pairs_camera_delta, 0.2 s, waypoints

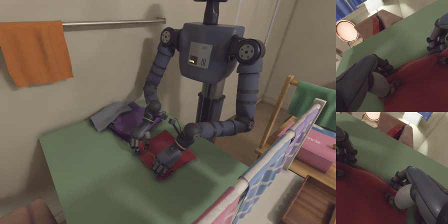R -124 186 868, 8 95 31, -76 26 -59, 19, tips 16 34 122, 20 67 124, 4 69 124, -12 69 122, -28 69 110. L -35 243 781, -23 75 62, 76 -26 60, 19, tips 16 -34 122, 21 -66 124, 4 -69 124, -12 -69 121, -28 -70 110. Base. Camera 1441, 3 -85 -53

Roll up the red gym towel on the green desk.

R: position x=+0 y=+1 z=+0 rotation rx=+0.1 ry=+0.1 rz=+0.0 grip=+1 thumb thumb_x=-1 thumb_y=-3 thumb_z=+1 index index_x=+0 index_y=-1 index_z=+0 middle middle_x=+0 middle_y=-2 middle_z=+0 ring ring_x=+0 ring_y=-5 ring_z=+0 little little_x=+0 little_y=-2 little_z=+0 | L: position x=+0 y=+1 z=+0 rotation rx=+0.1 ry=+0.0 rz=-0.1 grip=-2 thumb thumb_x=-1 thumb_y=+1 thumb_z=+1 index index_x=+0 index_y=+2 index_z=+0 middle middle_x=+0 middle_y=+2 middle_z=+0 ring ring_x=+0 ring_y=+5 ring_z=+0 little little_x=+0 little_y=+3 little_z=+0 | base forward=+0 left=+0 turn_left=+0.0
